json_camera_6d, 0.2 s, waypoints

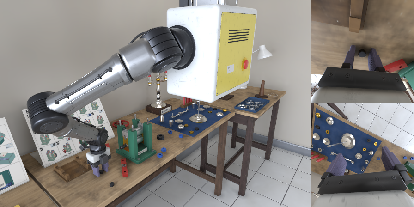R 245 -143 1338, 39 88 25, -12 32 -94, 94. L -250 307 1005, 2 95 32, 67 -25 70, 36. Base. Camera 625, -2 -95 -32
{"right": {"position": [0.245, -0.143, 1.338], "rotation": [0.911, -0.337, -0.237, -0.124, 0.324, -0.938], "gripper": 0.094}, "left": {"position": [-0.250, 0.307, 1.005], "rotation": [-0.744, -0.201, 0.638, 0.668, -0.254, 0.699], "gripper": 0.036}, "base": [0.000, 0.000, 0.000]}

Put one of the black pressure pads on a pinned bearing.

{"right": {"position": [0.244, -0.143, 1.338], "rotation": [0.911, -0.337, -0.237, -0.124, 0.324, -0.938], "gripper": 0.094}, "left": {"position": [-0.250, 0.307, 1.005], "rotation": [-0.743, -0.202, 0.638, 0.668, -0.255, 0.699], "gripper": 0.000}, "base": [0.000, 0.000, 0.000]}
